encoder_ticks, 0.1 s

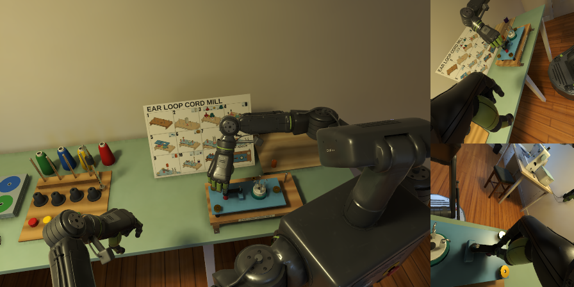R joints 82 7 -87 71 118 -78 -74, 418 85 896, -1 0 -100, -69 72 1, 0, tips 15 39 125, 16 54 126, 7 43 74, -10 41 66, -22 39 60. L joints 78 99 -69 103 126 -80 -62, 331 432 996, -1 -1 -100, -40 92 0, 25, tips 15 -19 125, 15 -74 125, 7 -44 74, -10 -40 66, -21 -39 60. Torso joints 379. Base. Camera -144 405 1770, 63 -32 -71, -48 -88 -3
2983,2124,1063,2854,3386,1161,1206,0,15,39,125,16,54,126,7,43,74,-10,41,66,-22,39,60,2930,3170,1262,3216,3487,1133,1343,25,15,-19,125,15,-74,125,7,-44,74,-10,-40,66,-21,-39,60,379,0,0,2048

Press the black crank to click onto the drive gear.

2974,2122,1050,2844,3385,1170,1193,0,16,44,123,17,49,124,7,43,73,-10,41,65,-21,39,59,2930,3168,1262,3213,3487,1132,1342,25,15,-19,124,15,-74,125,7,-44,74,-10,-40,65,-22,-39,59,379,0,0,2048
